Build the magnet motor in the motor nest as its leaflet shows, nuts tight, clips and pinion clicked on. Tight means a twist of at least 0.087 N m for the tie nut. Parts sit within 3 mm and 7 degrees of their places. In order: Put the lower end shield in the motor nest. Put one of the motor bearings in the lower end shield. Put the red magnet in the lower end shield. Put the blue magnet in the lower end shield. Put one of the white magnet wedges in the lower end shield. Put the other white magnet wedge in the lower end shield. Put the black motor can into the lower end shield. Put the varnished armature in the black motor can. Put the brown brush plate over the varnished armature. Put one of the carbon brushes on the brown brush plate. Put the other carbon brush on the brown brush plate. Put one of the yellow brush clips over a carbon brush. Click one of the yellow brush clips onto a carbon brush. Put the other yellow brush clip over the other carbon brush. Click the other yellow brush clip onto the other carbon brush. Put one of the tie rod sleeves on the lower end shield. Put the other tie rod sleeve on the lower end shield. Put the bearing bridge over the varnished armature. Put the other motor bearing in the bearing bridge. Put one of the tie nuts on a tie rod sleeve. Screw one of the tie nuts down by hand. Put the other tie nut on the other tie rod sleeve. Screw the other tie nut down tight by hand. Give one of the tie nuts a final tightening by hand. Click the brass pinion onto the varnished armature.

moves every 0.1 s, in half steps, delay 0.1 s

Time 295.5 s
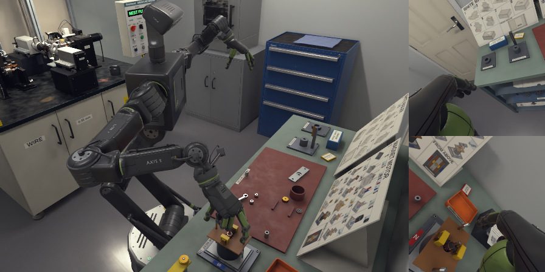C532 R515655384492599487582499443096t515488623i523605624m506606625r490540566l479539559e423617403 L544616594499600500401499515096t515512623i521394624m504394625r487393622l472396602e495604660

Rt500502501i500499501m500499500
R507486505501498498500t500517501i500484501m500488500e507504499
R518466510503494499500e516500494
R538474518505486498500t500513500m500488500
R561504530509478495500t500511500i500489500m500488500
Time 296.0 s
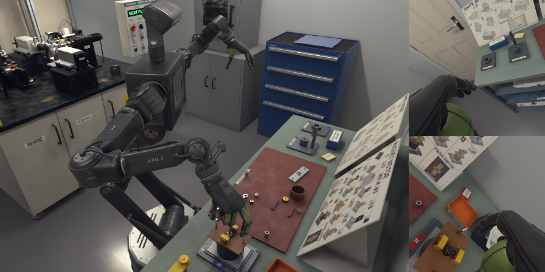C532 R517651385493599488584499446074t515503624i523590625m506595625r490540566l479539559e425618403 L544616594499600500401499515096t515512623i521394624m504394625r487393622l472396602e495604660

R575532538511474494500t500515500i500487500m500488500
R577544539514472493500t500514500i500488500m500488500
R575548538514472493500t500511500i500488500m500488500
R573548537513474495500t500509500i500489500m500488500
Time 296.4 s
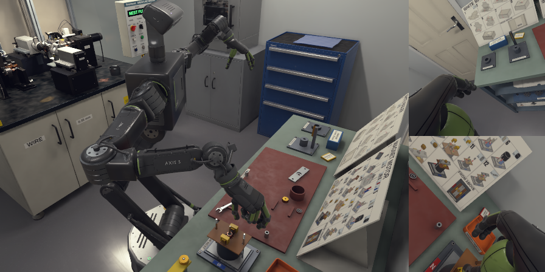C532 R533658393499600496593500463045t515518624i523577625m506581625r490540566l479539559e434612399 L544616594499600500401499515096t515512623i521394624m504394625r487393622l472396602e495604660

R568554535510476496500t500507500i500495500m500489500
R559560531510480496500t500502500i500496500m500495500
R541562521508486497500i500499500m500499500
R523556512505492498500t501506499i500495499m500497499r500501499l500500499
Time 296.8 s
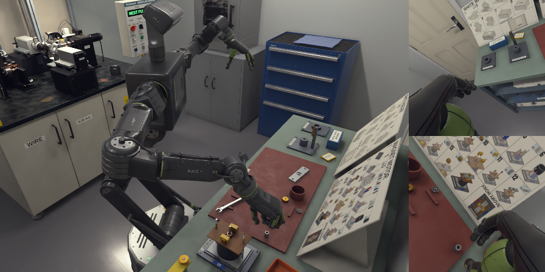C532 R548670400501600504598500479029t515525624i523568625m506569625r490540566l479539559e448605397 L544616594499600500401499515096t515512623i521394624m504394625r487393622l472396602e495604660

R508538506503496497500t500501500i500499500m500499500r500501500l500500501
R499516502t501507499i500497500m500496499r500500499l500500499
Rt500498500i500502500m500499500r500500501l500500501
hold
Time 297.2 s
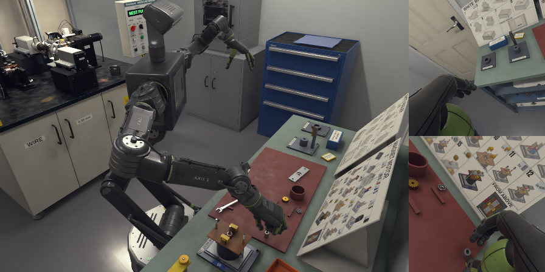C532 R550677401502600506598499481022t515529624i523565625m506567625r490540565l479539559e454604397 L545616594499600500401499515096t515512623i521394624m504394625r487393622l472396602e495604660

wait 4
R499496502
hold
R497496501
hold
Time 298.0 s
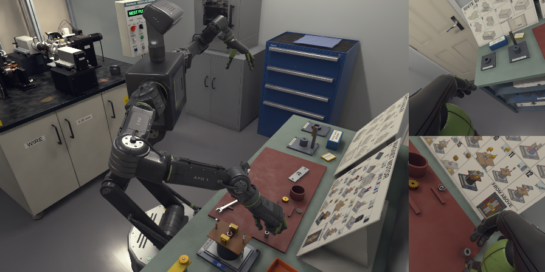C532 R550677401502600506598499481026t515526624i523568625m506567625r490540566l479539560e453604397 L544616594499600500401499515096t515512623i521394624m504394625r487393622l472396602e495604660

hold
R500500500
R500518500
R499536502
R499536502498500499500e512510498
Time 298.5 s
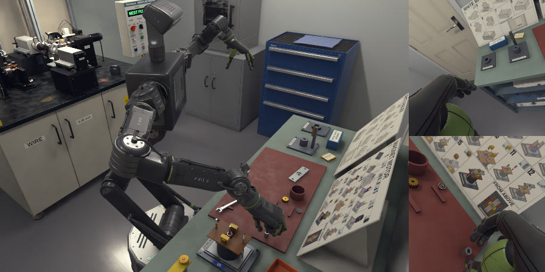C532 R550679401502600506598499481026t515526624i523568625m506567625r490540566l479539560e454604397 L544616594499600500401499515096t515512623i521394624m504394625r487393622l472396602e495604660

R500524500e506512500 Le497498501
R497510501500500500500
R497500501
hold
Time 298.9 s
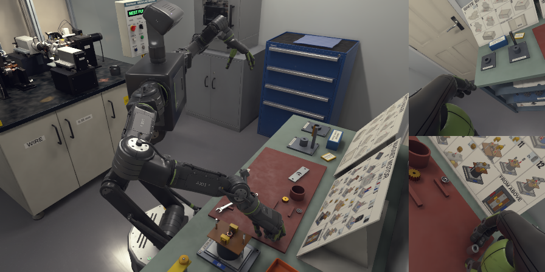C532 R550684401502600505598499481026t515526624i523568625m506567625r490540566l479539560e456606397 L544616594499600500401499515096t515512623i521394624m504394625r487393622l472396602e495604660

hold
Rt500504500i500497500m500496500
hold
Ri500497500m500496500
Rt500503500i500497500m500496500
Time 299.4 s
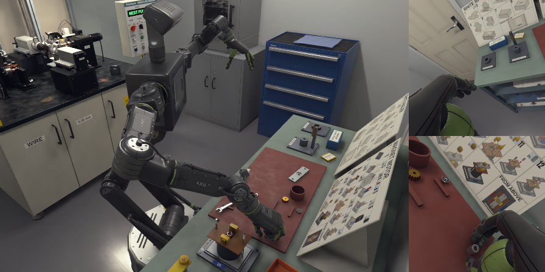C532 R550684401502600505598499481020t515529624i523565625m506563625r490540566l479539560e456606397 L544616594499600500401499515096t515512623i521394624m504394625r487393622l472396602e495604660

Rt500503500i500497500m500496500
Ri500497500m500496500
Rt500503500i500496500m500496500
Rt500503500m500496500
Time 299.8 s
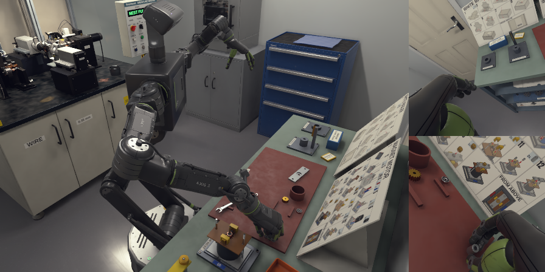C532 R550684401502600505598499481013t515532624i523561625m506559625r490540566l479539560e456606397 L544616594499600500401499515096t515512623i521394624m504394625r487393622l472396602e495604660

Rt500503500i500496500m500496500
Rt500503500i500496500m500496500
Rt500499500i500498500m500495500
Rt500501500m500500499
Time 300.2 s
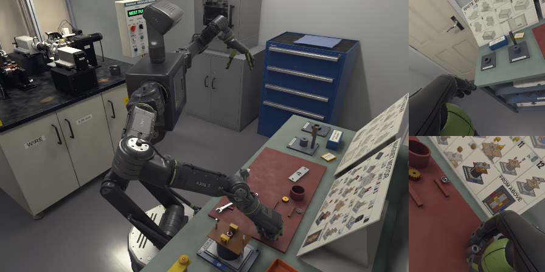C532 R550684401502600505598499481007t515534624i524558625m506554625r490540566l479539560e456606397 L544616594499600500401499515096t515512623i521394624m504394625r487393622l472396602e495604660

Rt500507498i499498499m500499499r500500498l500500498
Rt501510497r500500497
Rt500505499l501500497
R497492501i500497499r500500497
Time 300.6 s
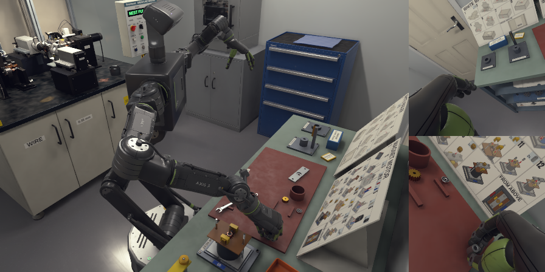C532 R550684401502600505598499481005t515536624i523559625m506554625r490540564l479539558e456606397 L544616594499600500401499515096t515512623i521394624m504394625r487393622l472396602e495604660

R499486502t501504499i500495499m500498499r500500497l501500497
R500480500t501506498
R500478500t501507498i499495498m500497499r500500497l500500498
Ri499494498l500500498
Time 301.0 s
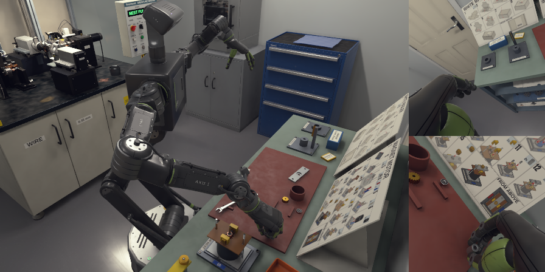C532 R550681401502600505598499481004t515536624i524558626m506553625r491540561l479539555e455606397 L544616594499600500401499515096t515512623i521394624m504394625r487393622l472396602e495604660

R497494501r499500497l500501498
R497498501r499501498l500501498
hold
R497494501
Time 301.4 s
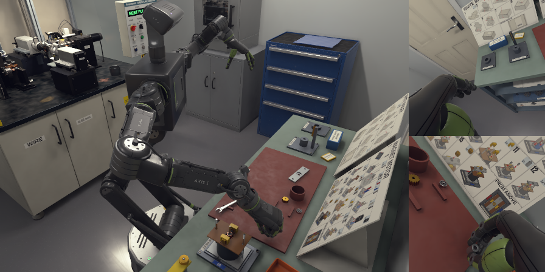C532 R550680401502600505598499481004t515536624i525558625m506552624r490541558l479540553e454606397 L544616594499600500401499515096t515512623i521394624m504394625r487393622l472396602e495604660

R493470497t502507498m500499500r500501499l500501499
R487444490
R470426472501498498500
R450422458i498494498r500501499
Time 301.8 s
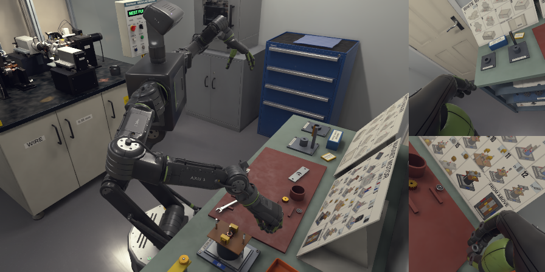C532 R548673399502600505598499482004t515536624i525558626m506552625r490542557l478541552e451606397 L545616594499600500401499515096t515512623i521394624m504394625r487393622l472396602e495604660

R441422449503496497500m500499499
R440424447503496497500t502509498i498493498r500501499
R439426444503496497500t502510497m500498499
R444438448t502510497i498492497
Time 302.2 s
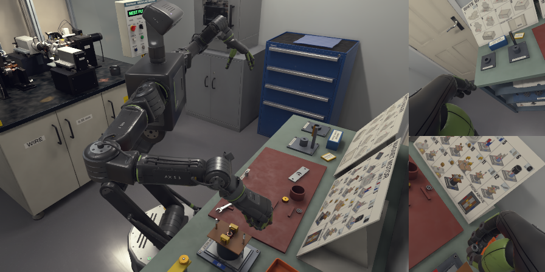C532 R535656388505600507599496484003t515537624i524558626m506552624r490542556l478541552e436609398 L544616594499600500401499515096t515512623i521394624m504394625r487393622l472396602e495604660

R459476463503498499500t502510497i498490497l500501499
R477510477
R489518491t502509498i498491497
Rt502507498i498492497m500500501
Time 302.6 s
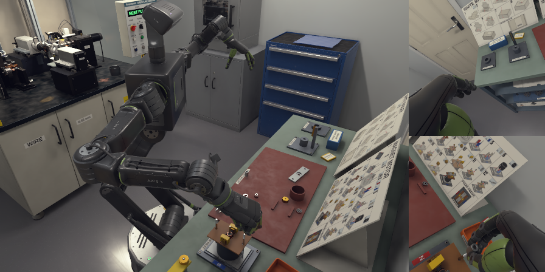C532 R528653381506599508599495485003t515537624i524558626m506551624r490543556l478542551e430611400 L544616594499600500401499515096t515512623i521394624m504394625r487393622l472396602e494604660

hold
hold
Rm500500499l501499501
hold
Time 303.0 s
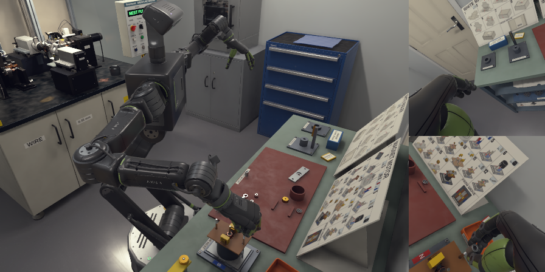C532 R527654381506599508599495485003t515536624i523558626m506551625r490543556l478542551e429612400 L544616594499600500401499515096t515512623i521394624m504394625r487393622l472396602e495604660

R501498503
hold
hold
hold
R501504498504500502500
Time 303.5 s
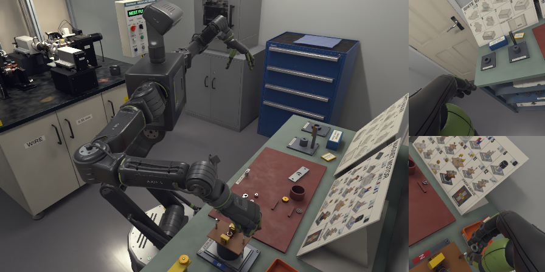C532 R528654381506599508599495485003t515536624i523558626m506552624r490543556l478541551e429612400 L544616594499600500401499515096t515512623i521394624m504394625r487393622l472396602e495604660

R501508498508500501500
R500510500
R500510500
R499506502502500501500
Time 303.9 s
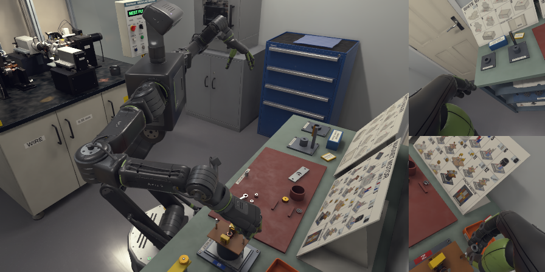C532 R528655380505599512599496485003t515536624i523558626m506552624r490543556l478541551e430611400 L544616593499600500401499515096t515512623i521394624m504394625r487393622l472396602e495604660

R499500502
hold
hold
R499512502t503508497i499492497m500501501
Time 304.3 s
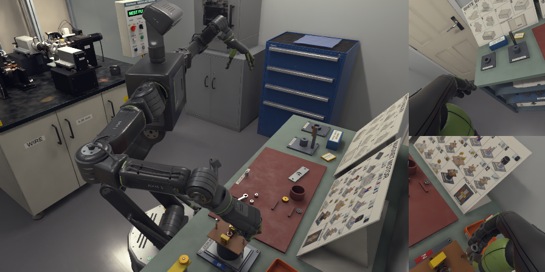C532 R528656380505599513599497485003t515536624i523558626m506552624r490543556l478541551e431611400 L544616593499600500401499515096t515512623i521394624m504394625r487393622l472396602e495604660

R499526502
R500534500502500501500
R500530500
R499524502
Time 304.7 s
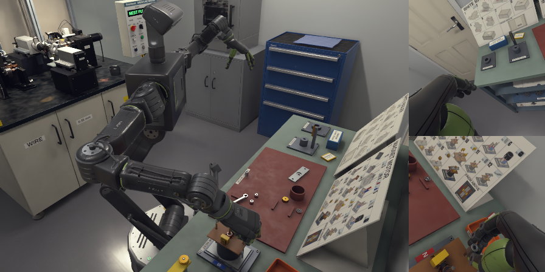C532 R528661380505599513599497485003t515537624i524558626m506552625r490543556l478541551e431611400 L544616593499600500401499515096t515512623i521394624m504394625r487393622l472396602e495604660

R499516502501500498500
R499508502
hold
hold
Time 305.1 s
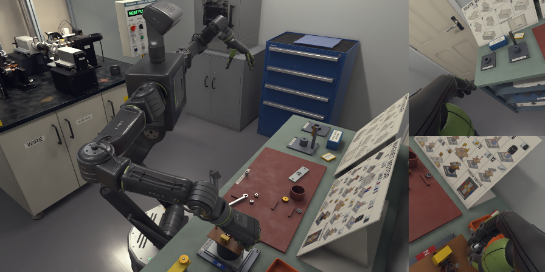C532 R528665380505599514599497485004t515537624i524558626m506552625r490543556l478541551e431611400 L544616593499600500401499515096t515512623i521394624m504394625r487393622l472396602e495604660

hold
Rt502504499i499496499
Rt500499500i500499500
Rt500498500i500502500m500502500
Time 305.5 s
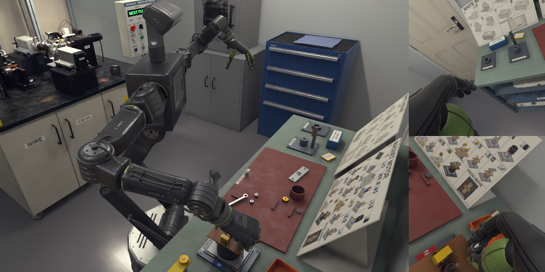C532 R528665380505599514599497485004t515536624i524558626m506552625r490543556l478541551e431611400 L544616593499600500401499515096t515512623i521394624m504394625r487393622l472396602e495604660

Rt500496500i500504500m500505500
Rt500491500i500509499m500515500r500499502l500499502
Rm500513500r500497503l500499504
Rt500496500i500504499m500508500r500498506l500499503
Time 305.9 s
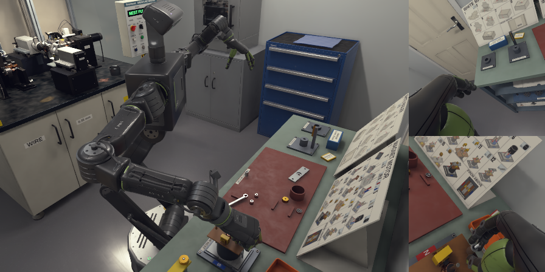C532 R528665380505599514599497485019t515530624i524564625m506562625r490542557l478541552e431611400 L544616594499600500401499515096t515512623i521394624m504394625r487393622l472396602e495604660

Ri499500500r500499504l501499505
R499492502
R499480502r500500502l501499504
R499468502r500500502l500500502
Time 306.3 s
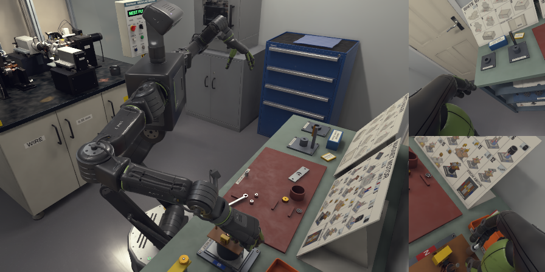C532 R528665380505599514599497485024t515527624i523566625m506566625r490540562l479539558e431611400 L544616593499600500401499515096t515512623i521394624m504394625r487393622l472396602e495604660

R499460502r500500502
R499466502r500500502
Rr500500502e502506501
R502496501
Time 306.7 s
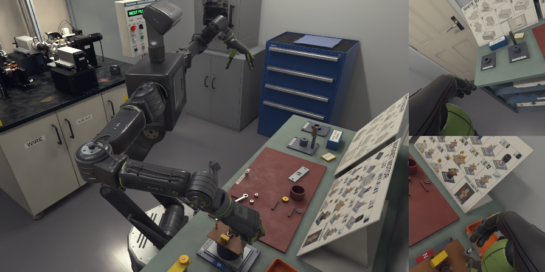C532 R528658380505599514599497485024t515528624i523566625m506566625r490540565l479539559e431611400 L544616594499600500401499515096t515512623i521394624m504394625r487393622l472396602e495604660

hold
hold
hold
R500474511500498500500t500499500i500501500m500501500
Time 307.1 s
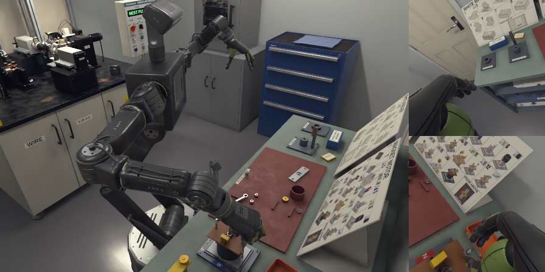C532 R528658380505599514599497485024t515528624i523566625m506566625r490540566l479539559e431611400 L544616593499600500401499515096t515512623i521394624m504394625r487393622l472396602e494603660

R504452528499494502500
R509458556497486501500
R515478584497480501500
R516498598497476501500
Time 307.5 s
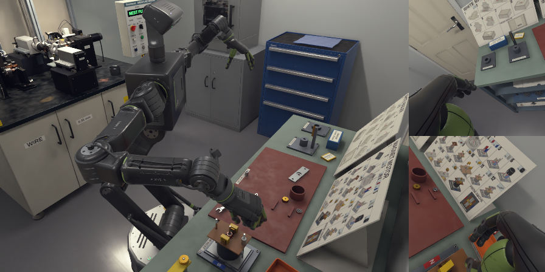C532 R529651389504599513600497492025t515527624i523567625m506567625r490540566l479539559e431611400 L544616593499600500401499515096t515512623i521394624m504394625r487393622l472396602e494603660

R517510600498476499500
R517518600498476499500
R517518598497474501500
R517518598497474501500
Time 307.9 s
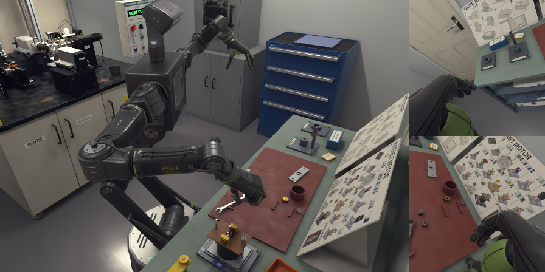C532 R533654410501599511599498510026t515527624i523567625m506567625r490540566l479539559e433610399 L544616594499600500401499515096t515512623i521394624m504394625r487393622l472396602e494603660

R517518600498476499500
R517518600498476499500
R515518599498476499500
R515518599498476499500
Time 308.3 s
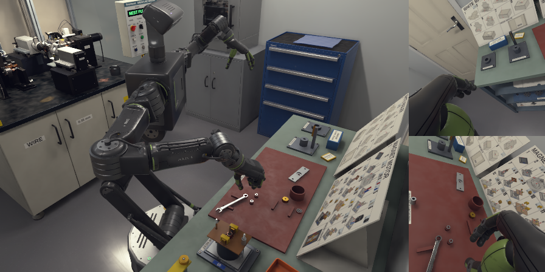C532 R536658431499600509596498528026t515527624i523567625m506567625r490540566l479539559e441607398 L544616594499600500401499515096t515512623i521394624m504394625r487393622l472396602e494603660

R517518598498476499500
R517518598498476499500e575478501 Le500502500
R515518599498476499500e582474506
R516516598499476497500 Le503502499
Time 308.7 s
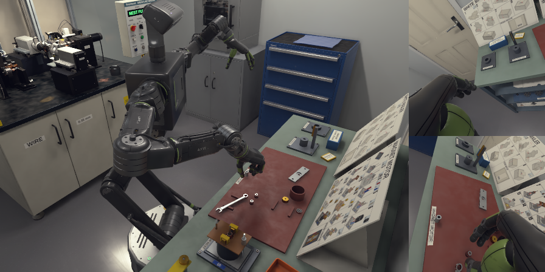C532 R540662453498600507589499545026t515527624i523567625m506567625r490540566l479539559e456604397 L544616594499600500401499515096t515512623i521394624m504394625r487393622l472396602e494603660

R515522595499476497500
R514532586499478497500
R510546574498482499500
R506550548500488500500
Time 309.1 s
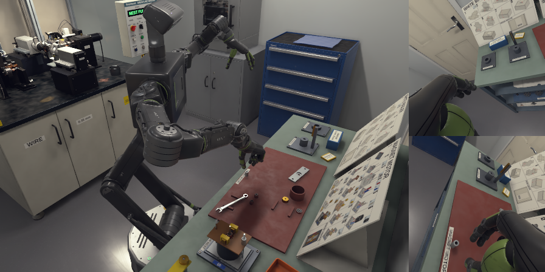C532 R543669472497600505580499560026t515527624i523567625m506567625r490540566l479539559e475599400 L545616594499600500401499515096t515512623i521394624m504394625r487393622l472396602e495604660

R501548524501494498500
R497528507501498498500
hold
R499498497
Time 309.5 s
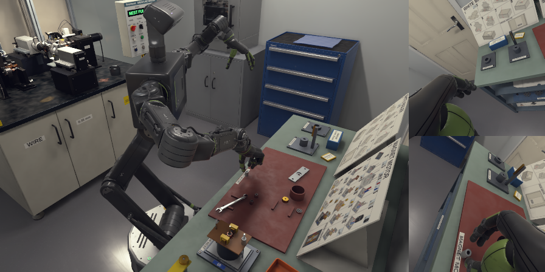C532 R544677477497600504578499563026t515527624i523567625m506567625r490540566l479539559e483603403 L545616594499600500401499515096t515512623i521394624m504394625r487393622l472396602e495604660

hold
R498502499
R499518497
R499534497501500498500
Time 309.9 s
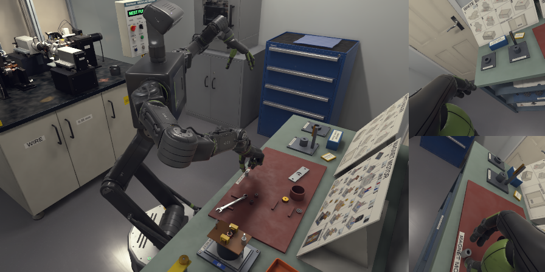C532 R544678477497600504578499563026t515527624i523567625m506567625r490540566l479539559e483603403 L545616594499600500401499515096t515512623i521394624m504394625r487393622l472396602e495604660

R497534497
R496524498
R498510499
hold
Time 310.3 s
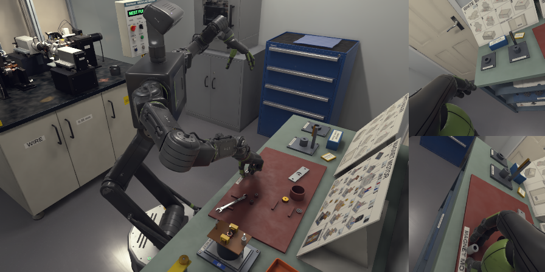C532 R544684477498600505578499563026t515527624i523567625m506567625r490540566l479539559e484606404 L545616594499600500401499515096t515512623i521394624m504394625r487393622l472396602e495604660

R498498499
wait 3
R496498498
hold
R496498498
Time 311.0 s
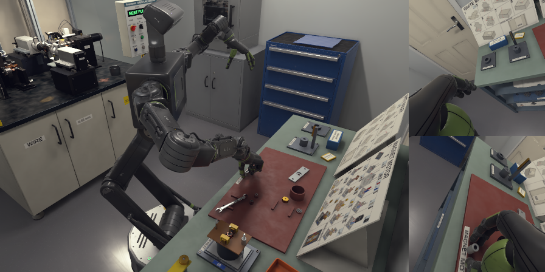C532 R544684476498600505578499563026t515527624i523567625m506567625r490540566l479539559e484607404 L545616594499600500401499515096t515512623i521394624m504394625r487393622l472396602e495604660

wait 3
R497498501
R497496503
hold
R499498502
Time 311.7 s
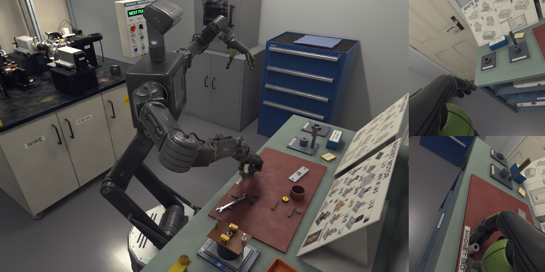C532 R544684477498600505578499563026t515527624i523567625m506567625r490540566l479539559e484607404 L545616594499600500401499515096t515512623i521394624m504394625r487393622l472396602e495604660

hold
R498498499
Rt500504500i500496500m500495500
hold
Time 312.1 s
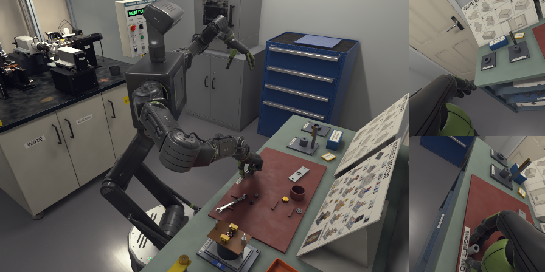C532 R544684477498600505578499563025t515527624i523567625m506567625r490540566l479539559e484607404 L545616594499600500401499515096t515512623i521394624m504394625r487393622l472396602e495604660

Ri500496500m500495500
Rt500503500i500496500m500495500
Rt500503500i500496500m500495500
Rt500503500i500495500m500495500
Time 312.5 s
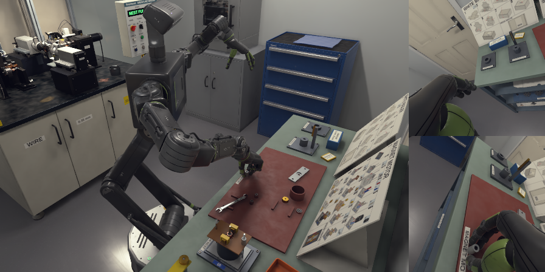C532 R544684477498600505578499563015t515531624i523561625m506560625r490540566l479539559e484607404 L545616594499600500401499515096t515512623i521394624m504394625r487393622l472396602e495604660

Rt500503500i500495500m500495500
Rt500503500i500495500m500495500
Rt500503500i500495500m500495500
Rt499500500i500499500m500499500
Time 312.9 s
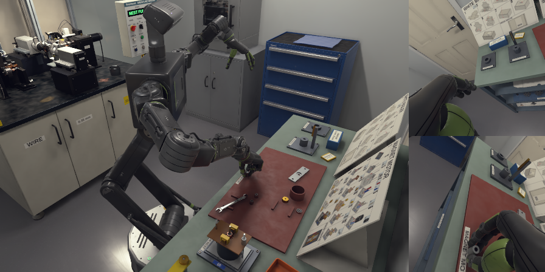C532 R544684477498600505578499563007t515534624i524556626m506555626r490540566l479539559e484607404 L545616594499600500401499515096t515512623i521394624m504394625r487393622l472396602e495604660

Rt500505499i500498499m500498499r500500499
Rt501510497i499497498m500497497r500500497l500500497
Rt501512496i499496498m500495497l501500497
R498494499r500500497
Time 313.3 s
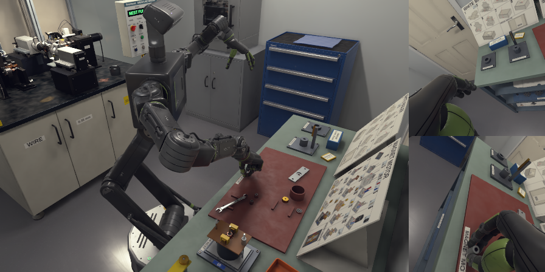C532 R544684477498600505578499563005t515535624i524555625m507554625r490540564l478539558e484607404 L545616594499600500401499515096t515512623i521394624m504394625r487393622l472396602e495604660

R498486499t501511497i499494498m499494498r500500497l501501498
R498480499l500500498
R497480501r500500497l500500498
R497486501r500500497l500500498
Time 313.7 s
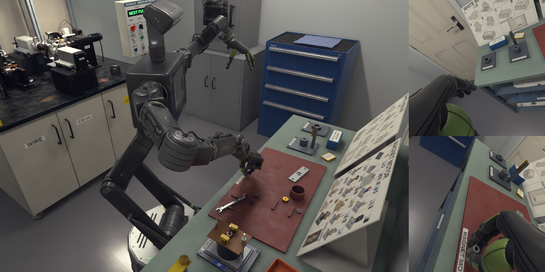C532 R544682477498600505578499563004t516536624i524555625m506554625r490540561l479540555e484606403 L545616594499600500401499515096t515512623i521394624m504394625r487393622l472396602e495604660

hold
Rr500501498l500501498
hold
R498494499
R496470494r499501499l500501499
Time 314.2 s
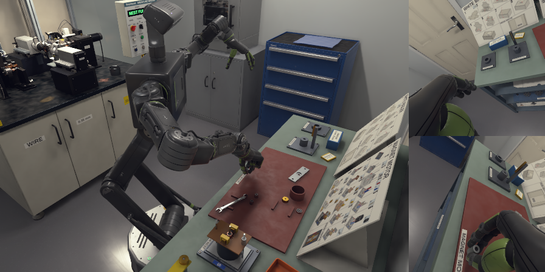C532 R544681477498600505578499563004t516536624i524555625m506554625r491541558l479541552e483605403 L545616594499600500401499515096t515512623i521394624m504394625r487393622l472396602e495604660

R492446484
R481436457
R469438433500502500500t500510497r500501499
R460448414500504500500
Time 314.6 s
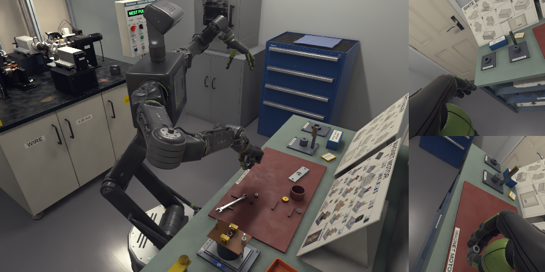C532 R541670471499600505578498563004t516536624i524555625m506554625r490541557l478542552e476602401 L545616594499600500401499515096t515512623i521394624m504394625r487393622l472396602e495604660

R457458406
R458466404500502500500
R459466405500504500500
R459466405
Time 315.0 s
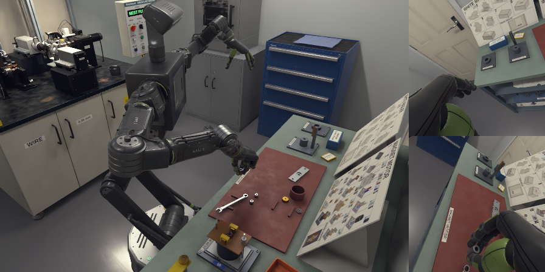C532 R533661451500600505579497561004t515536624i524555625m506554625r490542556l478542551e452604397 L544616594499600500401499515096t515512623i521394624m504394625r487393622l472396602e495604660

R460468403499504502500
R458468402e431530515
R458468402500504500500e439532516
R460468403e453526515
